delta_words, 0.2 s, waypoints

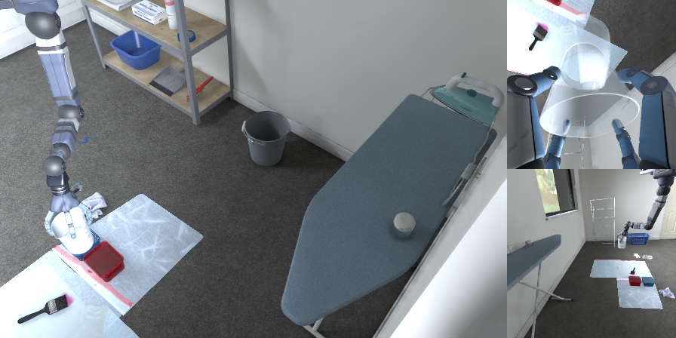R -684 1278 823, 3 92 -39, 49 -35 -80, 116, tips 0 -69 146, 62 -1 146, 0 62 146, -63 -1 146. Base. Camera 1994, 0 76 65, 100 1 0

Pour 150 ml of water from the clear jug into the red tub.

R right 0 close 15t500542495i444492483m496447487r555501485 B500500500
